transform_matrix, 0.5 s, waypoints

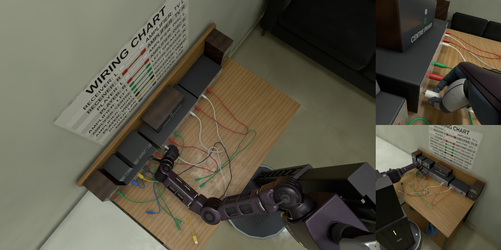R 302 -603 41, 6 -47 -88, -99 -12 0, 1, tips 12 29 104, 13 49 105, 6 38 53, -8 36 47, -18 35 43. Base. Camera 323 -395 1240, -14 -20 -97, -79 61 0
matrix: 0.109 -0.992 0.056 0.302 -0.876 -0.123 -0.467 -0.603 0.470 0.002 -0.882 0.041; gripper: 0.001; thumb: 0.012 0.029 0.104; index: 0.013 0.049 0.105; middle: 0.006 0.038 0.053; ring: -0.008 0.036 0.047; little: -0.018 0.035 0.043
base: 0.000 0.000 0.000

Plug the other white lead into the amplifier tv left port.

matrix: 0.110 -0.992 0.059 0.304 -0.873 -0.125 -0.471 -0.609 0.475 0.001 -0.880 0.042; gripper: 0.000; thumb: 0.021 0.059 0.089; index: 0.020 0.019 0.089; middle: 0.005 0.038 0.053
